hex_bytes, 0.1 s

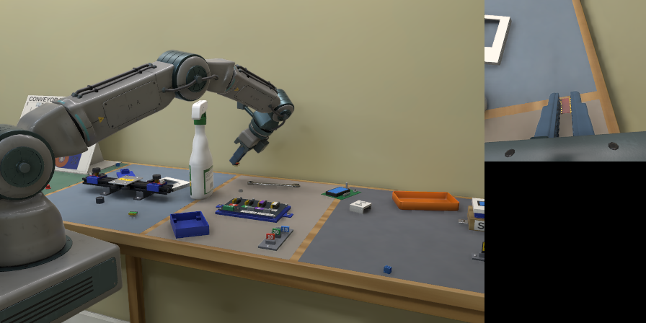R -22 315 1343, -53 75 39, 50 -10 86, 12. Base. Camera 382, 0 23 97, 100 1 0

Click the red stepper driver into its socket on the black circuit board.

7E37B17B384F7BF737FFF800800800
